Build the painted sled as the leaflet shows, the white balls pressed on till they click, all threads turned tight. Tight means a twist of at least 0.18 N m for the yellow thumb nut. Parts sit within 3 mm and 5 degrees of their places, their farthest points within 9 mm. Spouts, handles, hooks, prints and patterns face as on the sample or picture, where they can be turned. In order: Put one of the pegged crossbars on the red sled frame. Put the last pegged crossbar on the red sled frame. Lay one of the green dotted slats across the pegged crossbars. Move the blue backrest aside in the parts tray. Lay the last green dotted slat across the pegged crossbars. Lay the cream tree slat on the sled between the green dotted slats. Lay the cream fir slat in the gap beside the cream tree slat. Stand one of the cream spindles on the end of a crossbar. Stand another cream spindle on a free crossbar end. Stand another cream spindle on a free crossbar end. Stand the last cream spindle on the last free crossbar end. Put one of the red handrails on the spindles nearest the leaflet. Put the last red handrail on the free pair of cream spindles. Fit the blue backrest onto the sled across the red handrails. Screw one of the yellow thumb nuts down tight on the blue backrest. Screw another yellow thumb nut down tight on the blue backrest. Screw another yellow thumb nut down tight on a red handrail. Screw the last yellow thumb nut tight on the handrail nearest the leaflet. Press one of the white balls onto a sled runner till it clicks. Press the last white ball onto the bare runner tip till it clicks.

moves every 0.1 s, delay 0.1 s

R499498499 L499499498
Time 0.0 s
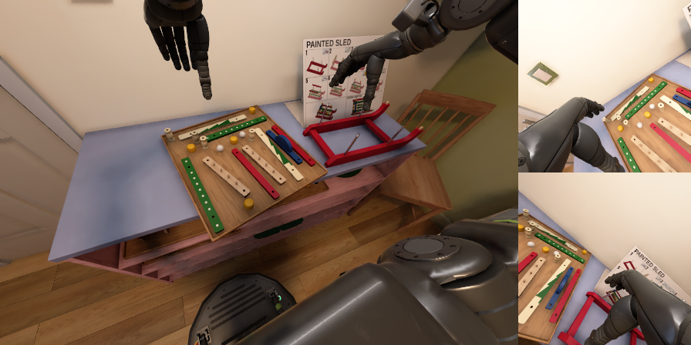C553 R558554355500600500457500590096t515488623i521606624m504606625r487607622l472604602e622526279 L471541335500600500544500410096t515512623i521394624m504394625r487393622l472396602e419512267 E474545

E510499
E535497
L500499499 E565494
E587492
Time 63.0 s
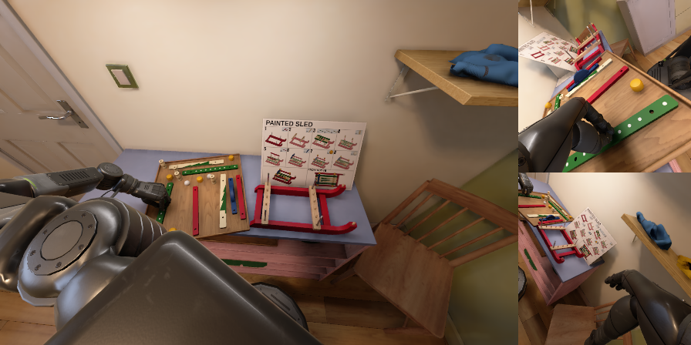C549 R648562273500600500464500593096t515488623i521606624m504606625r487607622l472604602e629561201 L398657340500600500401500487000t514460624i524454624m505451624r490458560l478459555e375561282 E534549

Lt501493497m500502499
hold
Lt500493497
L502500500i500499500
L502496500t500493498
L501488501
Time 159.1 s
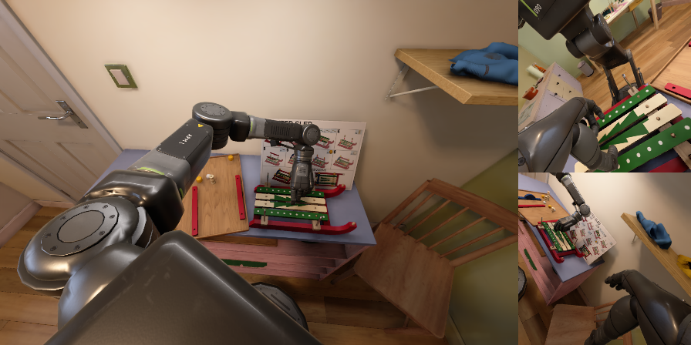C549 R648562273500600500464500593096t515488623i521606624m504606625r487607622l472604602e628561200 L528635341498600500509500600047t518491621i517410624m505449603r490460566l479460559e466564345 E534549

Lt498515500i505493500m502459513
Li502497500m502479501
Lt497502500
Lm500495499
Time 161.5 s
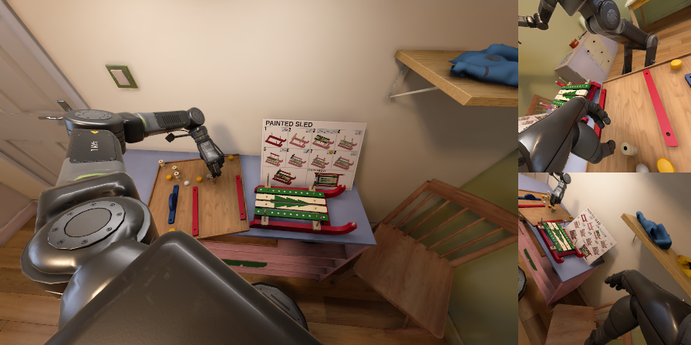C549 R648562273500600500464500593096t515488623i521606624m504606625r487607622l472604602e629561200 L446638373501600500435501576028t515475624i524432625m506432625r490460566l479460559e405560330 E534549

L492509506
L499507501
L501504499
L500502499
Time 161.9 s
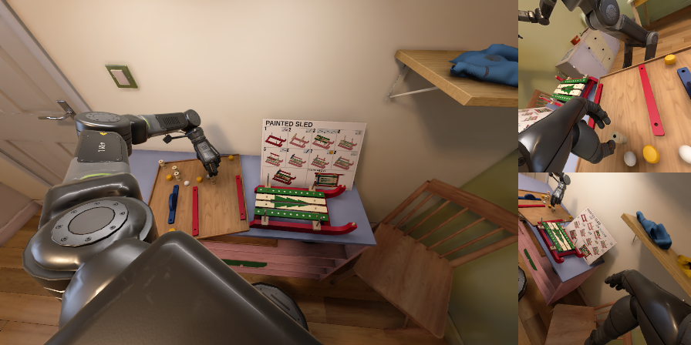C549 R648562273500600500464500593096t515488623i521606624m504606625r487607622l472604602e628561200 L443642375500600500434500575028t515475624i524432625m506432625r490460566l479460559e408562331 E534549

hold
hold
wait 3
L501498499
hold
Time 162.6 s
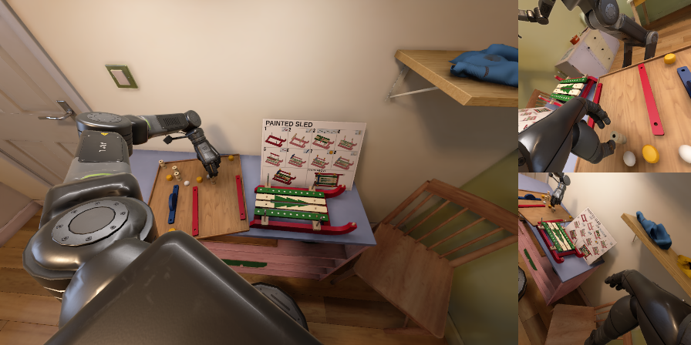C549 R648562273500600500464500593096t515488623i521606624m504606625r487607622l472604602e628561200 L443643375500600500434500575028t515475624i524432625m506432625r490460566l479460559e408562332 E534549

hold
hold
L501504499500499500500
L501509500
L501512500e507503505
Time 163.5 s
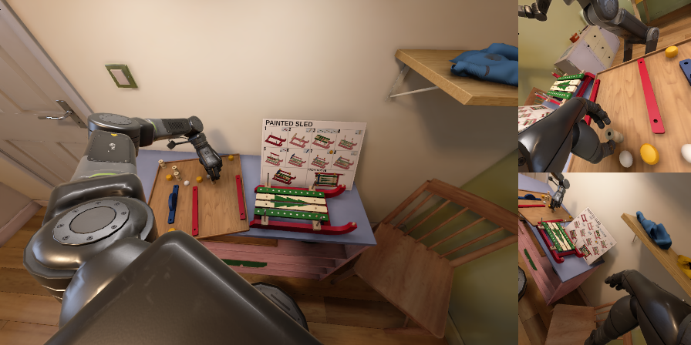C549 R648562273500600500464500593096t515488623i521606624m504606625r487607622l472604602e628561200 L443650375500600500433500574028t515475624i524432625m506432625r490460566l479460559e411564333 E534549

L499508499
hold
hold
hold
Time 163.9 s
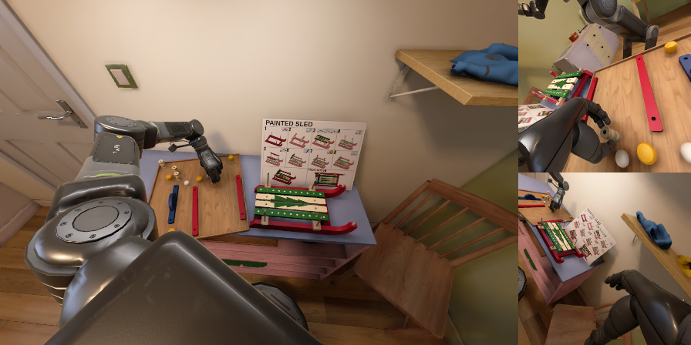C549 R648562273500600500464500593096t515488623i521606624m504606625r487607622l472604602e628561200 L443653375500600500433500574028t515475624i524432625m506432625r490460566l479460559e412566334 E534549

L500500499t500495500i500504500m500505500
hold
Lt500495500i500504500m500505500
L500498500t500496500i500504500m500505500
Lt500496500i500504500m500505500
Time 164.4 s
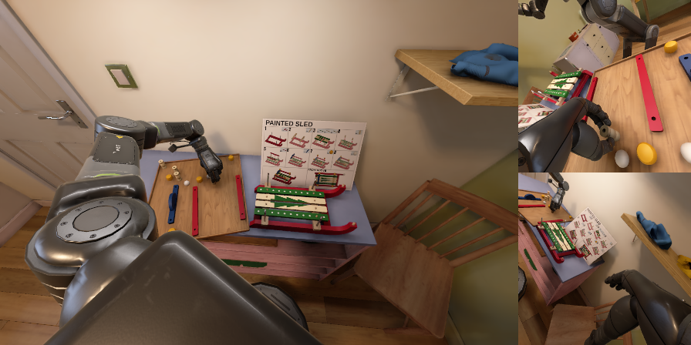C549 R648562273500600500464500593096t515488623i521606624m504606625r487607622l472604602e628561200 L443653375500600500433500574019t515470624i524436625m506437625r490460566l479460559e412566334 E534549

Lt500496500i500504500m500505500
Lt500501500m500500499
Lt500495498i500501499m500502498
Lt501490497i499503499m500504498r500499498l500500498
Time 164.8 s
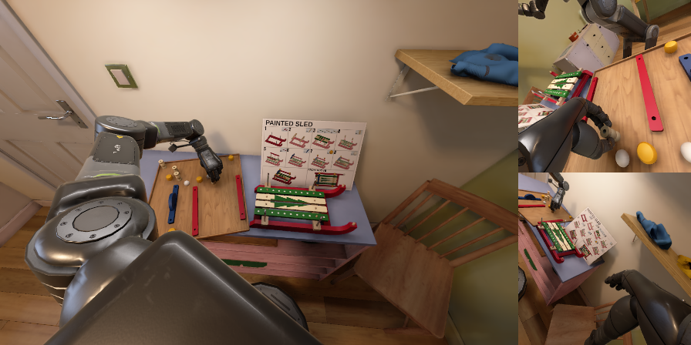C549 R648562273500600500464500593096t515488623i521606624m504606625r487607622l472604602e628561200 L443653376500600500433500574017t515470625i524439626m506439626r490460566l479460559e412566334 E534549

Lt501488497r500500497
L500500499i499504499m500505499l501500497
Lm499506498r500500497
Li499505498r500500497l501500498
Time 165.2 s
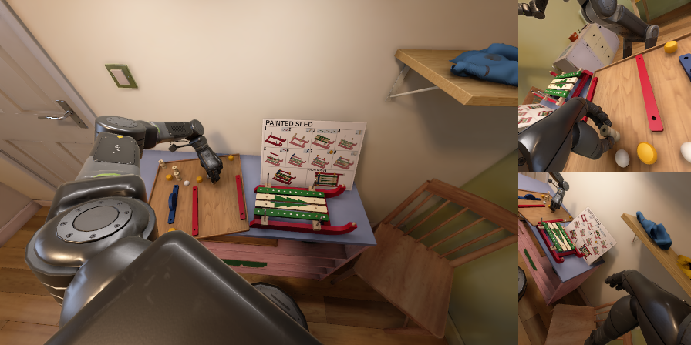C549 R648562273500600500464500593096t515488623i521606624m504606625r487607622l472604602e628561200 L443653376500600500433500574014t516467624i523438625m507439626r490460563l479460557e412566334 E534549

Lr500500497l500500498
hold
Lt500490497r500500497l500500498
L501498498l500499498
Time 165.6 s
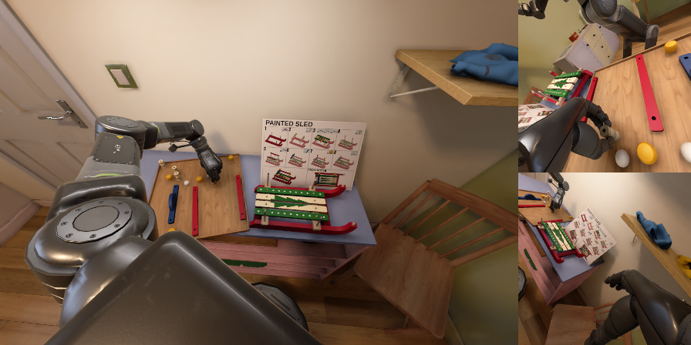C549 R648562273500600500464500593096t515488623i521606624m504606625r487607622l472604602e628561200 L443653376500600500433500574014t516468624i523438625m506440625r490460560l479460555e412566334 E534549

L507494492500501500500r500499497l500499498
L514489486i500505499l500499498
L523483478500503500500
L530478472500504499500t500489497r499499499l500499499
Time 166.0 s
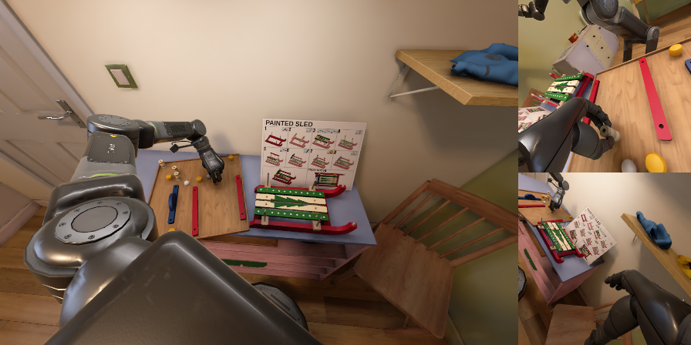C549 R648562273500600500464500593096t515488623i521606624m504606625r487607622l472604602e629561200 L447650372499600500434500575014t516468624i524438625m506440625r491459557l479459552e410565333 E534549

L533476468500505500500
L534475467500505500500e491488495
L535475467500505500500r500498499e495488498
L536475467500505500500
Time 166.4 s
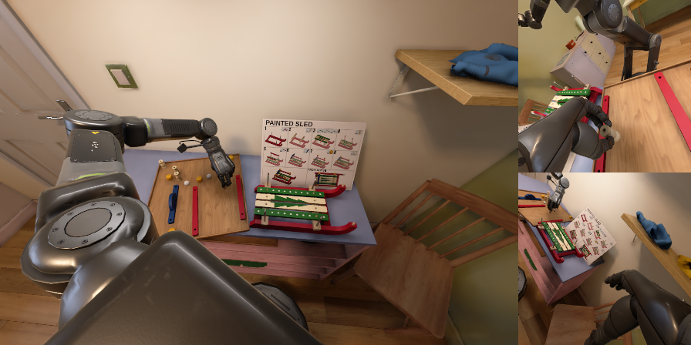C549 R648562273500600500464500593096t515488623i521606624m504606625r487607622l472604602e629561200 L461641359499600500440499580014t515468624i524439625m506440625r490459557l478458551e405560330 E534549

L536475466499506500500
L535475467499506499500
L535475467499506499500
L535475467500506500500
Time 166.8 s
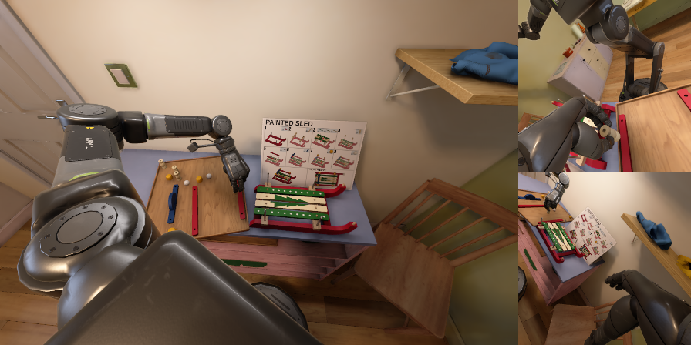C549 R648562273500600500464500593096t515488623i521606624m504606625r487607622l472604602e628561201 L476630346499600500447500585014t515468624i524439625m506440625r490457556l478458551e405557330 E534549

L536475466500506500500
L535476467500506500500
L535477467499505499500e521494513
L533479468499504499500e523493513
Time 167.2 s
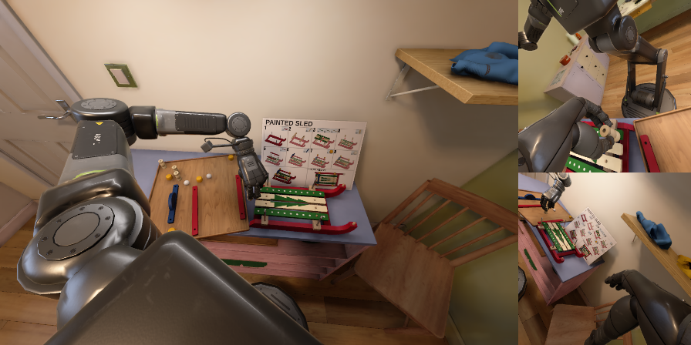C549 R648562273500600500464500593096t515488623i521606624m504606625r487607622l472604602e628561201 L491620332499600500454499589014t515468624i524439625m506440625r490457556l478458551e411556334 E534549

L528486474500503500500e523495512
L521494480500502500500
L511502488
L503506495
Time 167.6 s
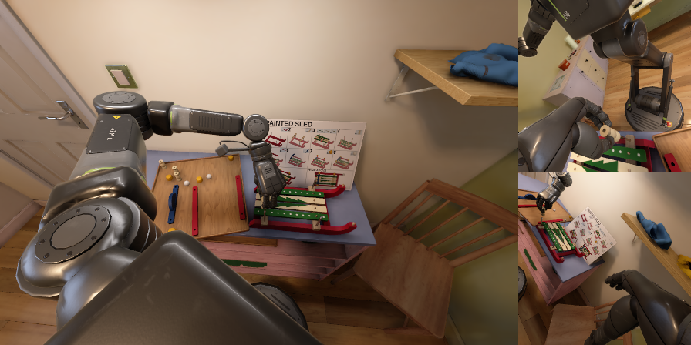C549 R648562273500600500464500593096t515488623i521606624m504606625r487607622l472604602e628561200 L502616322499600500458499591014t515468624i524439625m506440625r490457556l478458551e420554340 E534549

L499506499
L498503501
hold
hold
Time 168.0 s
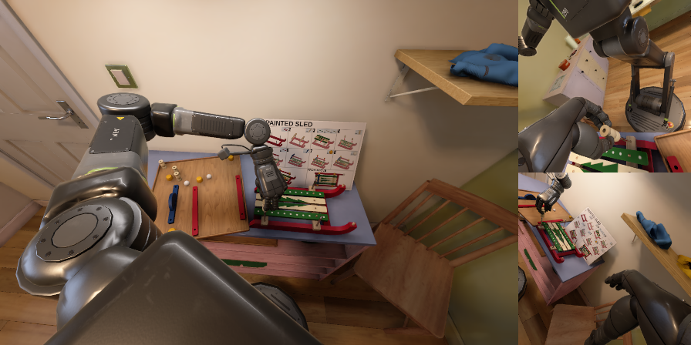C549 R648562273500600500464500593096t515488623i521606624m504606625r487607622l472604602e628561200 L503619322499600500458500591014t515468624i524439625m506440625r490457556l478458551e421555340 E534549

hold
hold
L499500499
L498500499
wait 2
L499499500
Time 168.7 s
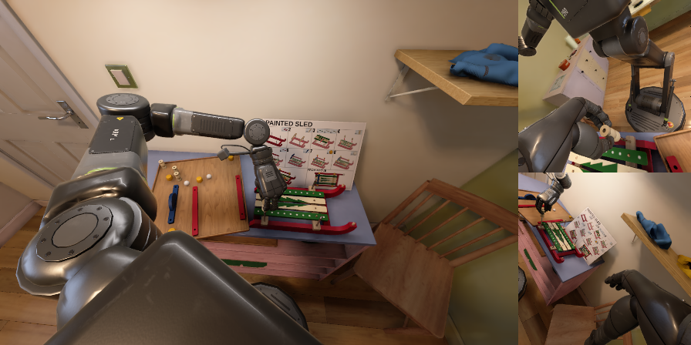C549 R648562273500600500464500593096t515488623i521606624m504606625r487607622l472604602e628561200 L502619322499600500458500591014t515468624i524439625m506440625r490457556l478458551e421556340 E534549

Lt499490497i499506498
hold
L499500500499501500500
L498502501497501499500
L499503501496500499500
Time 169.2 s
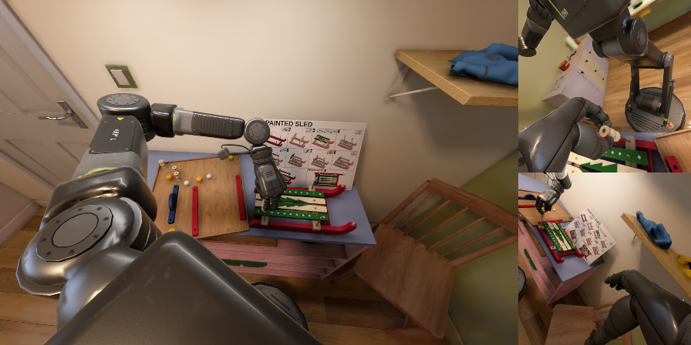C549 R648562273500600500464500593096t515488623i521606624m504606625r487607622l472604602e628561200 L502619322499600499458501591014t514468624i524439625m506440625r490457556l478458551e421556340 E534549

L499503501
L499502500
L499502500
L499502499
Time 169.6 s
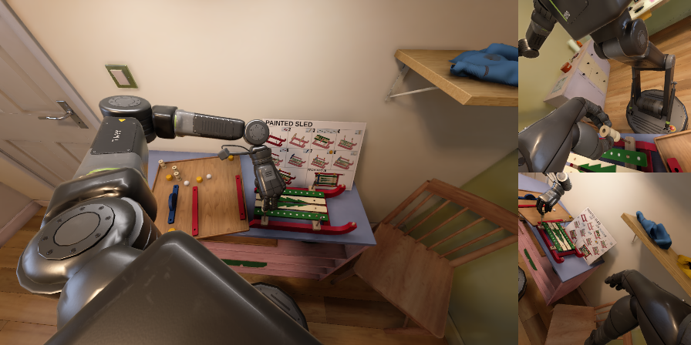C549 R648562273500600500464500593096t515488623i521606624m504606625r487607622l472604602e628561200 L502620322500600496458504591014t514468624i524439625m506440625r490457556l478458551e421557340 E534549

L499502499
L499503499
L499505500
L499505500
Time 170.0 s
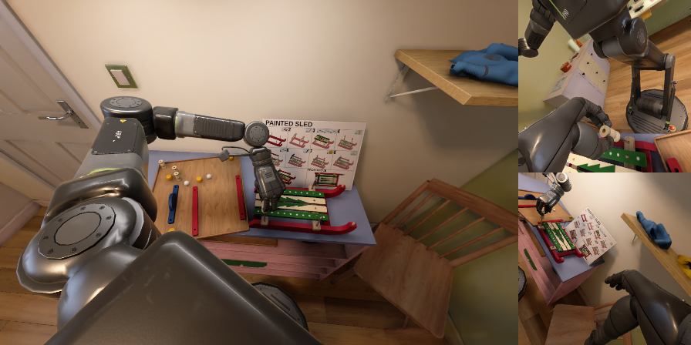C549 R648562273500600500464500593096t515488623i521606624m504606625r487607622l472604602e628561200 L502622322500600496458504591014t514468624i524439625m506440625r490457556l478458551e421557340 E534549

hold
hold
hold
L499509499t501489497
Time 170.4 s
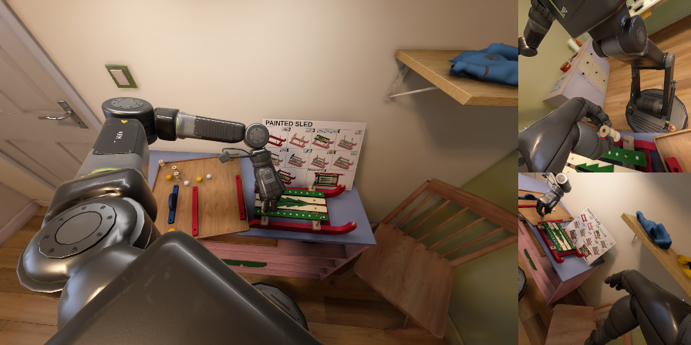C549 R648562273500600500464500593096t515488623i521606624m504606625r487607622l472604602e628561200 L502623322500600496458504591014t514468624i524439625m506440625r490457556l478458551e421558340 E534549

L499521499
L499531499
L499534500e507509502
L499530500e508509502
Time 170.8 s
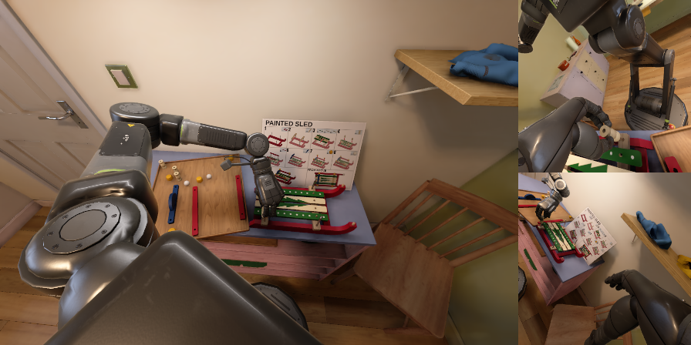C549 R648562273500600500464500593096t515488623i521606624m504606625r487607622l472604602e628561200 L502633322500600496458504591014t515468624i524439625m506440625r490457556l478458551e422561340 E534549

L499522500
L499512499
hold
L499500500
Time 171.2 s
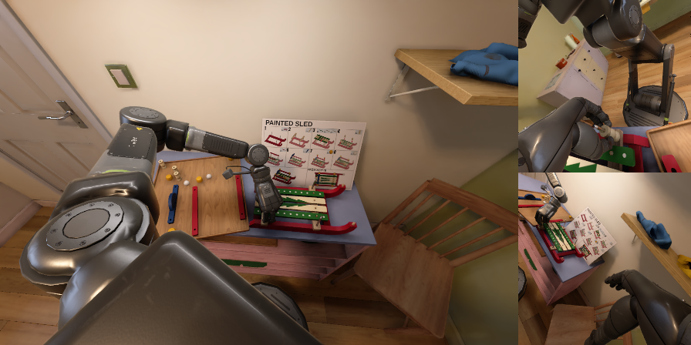C549 R648562273500600500464500593096t515488623i521606624m504606625r487607622l472604602e628561200 L502641322500600496458504591014t515468624i524439625m506440625r490457556l478458551e425564341 E534549

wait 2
L499499500t501494499i499503499m500503499
Lt499500500i500501500m500501500
L499498500t500501500i500499500m500499500
L499498500t500501500i500498500m500498500
Lt500502500i500497500m500497500
Lt500503500i500497500m500497500
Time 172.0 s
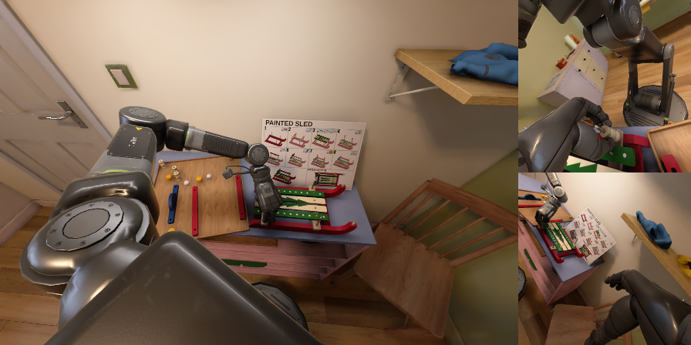C549 R648562273500600500464500593096t515488623i521606624m504606625r487607622l472604602e628561200 L502640322500600496458504591017t515470625i524438625m506438626r490457556l478458551e424564341 E534549

Lt500505500i500495500m500494500r500501504l500502502
Ll501502503
Lr500502507l501502506
L499497500
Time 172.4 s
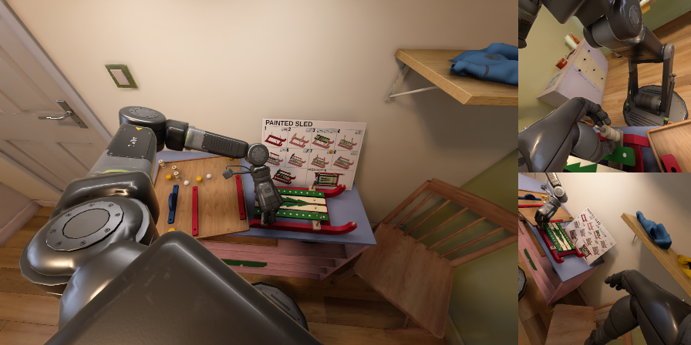C549 R648562273500600500464500593096t515488623i521606624m504606625r487607622l472604602e628561200 L502640322500600496458504591026t515474625i524433625m506433626r490458559l478460553e424564340 E534549

L499488500r500499503
L497476500r500500502l500500502
L489464502500495500500r500500502l500500502
L478459505500490500500r500501502
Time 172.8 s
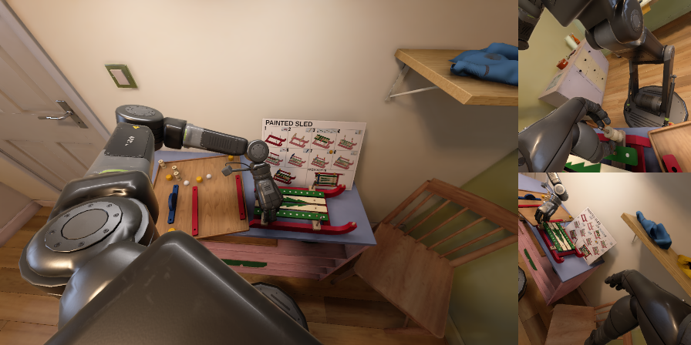C549 R648562273500600500464500593096t515488623i521606624m504606625r487607622l472604602e628561200 L502635322500600496458504591028t515475625i524432625m506432626r490458564l479461558e423562340 E534549

L460466510501484500500
L445479514501479500500r500501501
L436494516500475500500
L436504518500474500500
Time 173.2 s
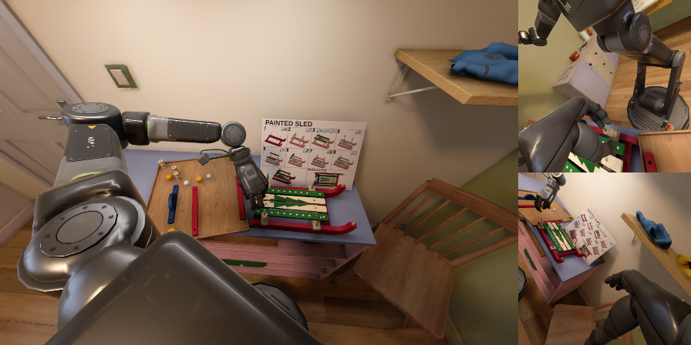C549 R648562273500600500464500593096t515488623i521606624m504606625r487607622l472604602e628561200 L487622326501600497440503580028t514475625i524432625m506431626r490459566l479461559e403556329 E534549

L437509521500472501500
L439511524500471501500
L440511527500470501500e473494455
L442511531501470501500e479497461
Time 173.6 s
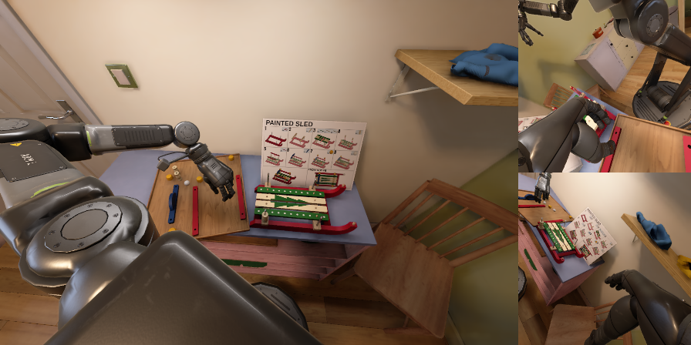C549 R648562273500600500464500593096t515488623i521606624m504606625r487607622l472604602e629561201 L461625335502600498413503550028t514475625i524432625m506431626r490460566l479461559e384552307 E534549

L444510535501470501500
L446509537501471501500
L447511540500470502500
L449510542500471501500
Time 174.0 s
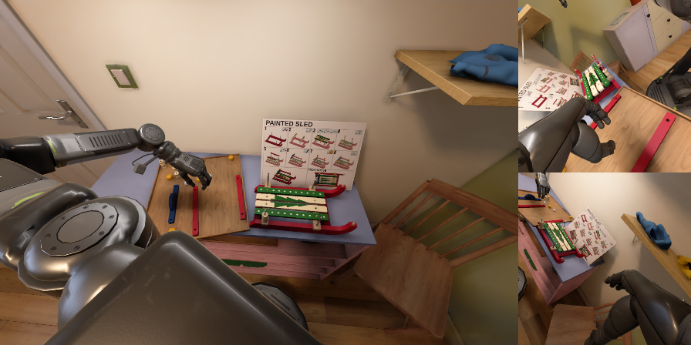C549 R648562273500600500464500593096t515488623i521606624m504606625r487607622l472604602e629561201 L437630349502600499400502509028t515475625i524432625m506431626r490460566l479461559e378551294 E534549

L450510543500472501500
L452509543501475501500
L455510542501478502500
L459510539500481501500
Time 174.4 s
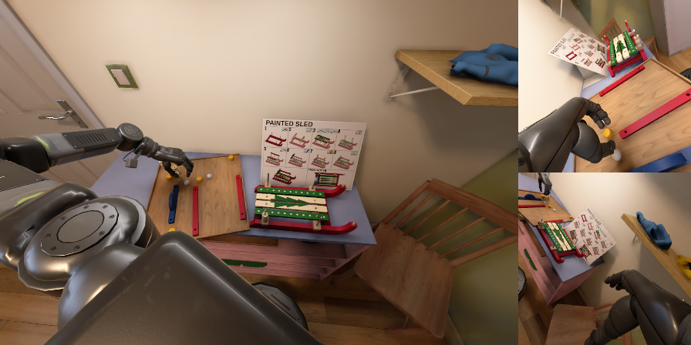C549 R648562273500600500464500593096t515488623i521606624m504606625r487607622l472604602e629561201 L416634366501600499405501469028t515475625i524432625m506431626r490460566l479461559e378551295 E534549

L469512531500485501500
L479512522501490501500
L490511511
L497509503
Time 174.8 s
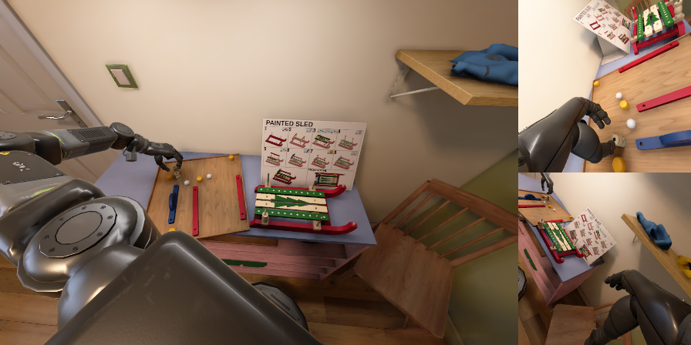C549 R648562273500600500464500593096t515488623i521606624m504606625r487607622l472604602e629561200 L402639379501600499414500448028t515475625i524432625m506431626r490460566l479461559e382553303 E534549

L501506500
L501503499500500500500
hold
hold
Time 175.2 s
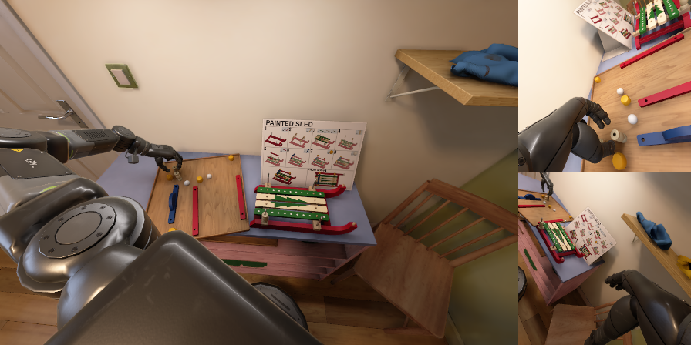C549 R648562273500600500464500593096t515488623i521606624m504606625r487607622l472604602e629561200 L400642380500600500415500447028t515475625i524432625m506431626r490460566l479461559e383554305 E534549

hold
hold
L502499500
L503499500
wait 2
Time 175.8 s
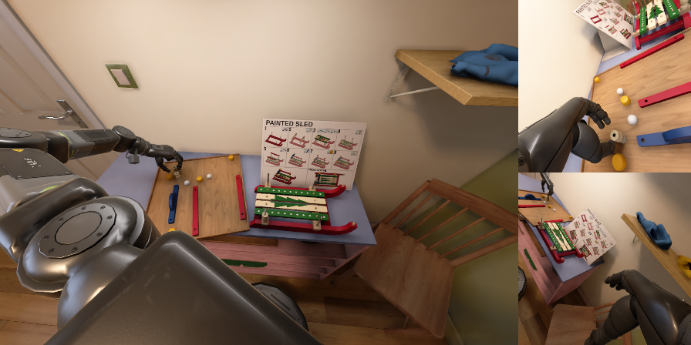C549 R648562273500600500464500593096t515488623i521606624m504606625r487607622l472604602e629561200 L401643380500600500415500447028t515475625i524432625m506431626r490460566l479461559e383554305 E534549

hold
L502503499
L502508499
L502512500
L501514500
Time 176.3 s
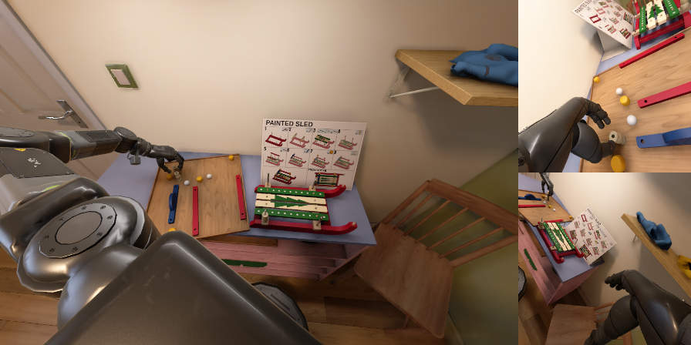C549 R648562273500600500464500593096t515488623i521606624m504606625r487607622l472604602e629561201 L402644380500600500415500448028t515475625i524432625m506431626r490460566l479461559e384554306 E534549

L501515499
L501513499
L500509499
L501506499
